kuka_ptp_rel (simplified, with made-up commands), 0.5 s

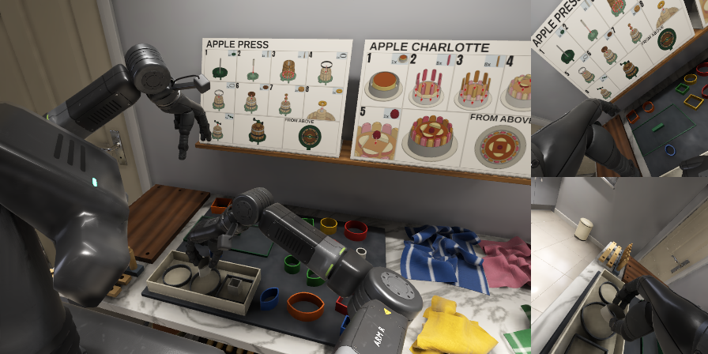R joints 75 18 -69 94 87 -63 -19, 434 97 952, 0 14 -99, 2 99 14, 20, tips 14 28 124, 23 64 125, 6 63 125, -10 43 56, -22 42 51. L joints 112 32 -71 84 74 -97 49, 554 152 1205, 0 0 -100, -100 0 0, 96, tips 15 12 123, 23 -106 124, 6 -106 125, -10 -40 66, -21 -39 60. Torso joints 269. Base. Camera -76 -231 1505, 83 27 -48, 30 -95 -2

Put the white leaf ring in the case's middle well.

R: PTP_REL {A1 -1.20, A2 0.10, A3 -0.21, A4 0.24, A5 0.11, A6 0.59, A7 -1.50}
R: GRIP(5.5)
